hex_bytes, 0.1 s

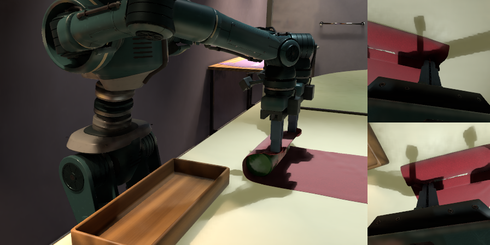R 207 293 853, 1 100 0, 47 -1 88, 2. L 284 294 1007, -1 100 -1, 44 1 90, 2. Base. Camera 363, 0 27 96, 100 0 0

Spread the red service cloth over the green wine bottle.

7E78057F6800800800C2A7E3806801800800800C36800800800
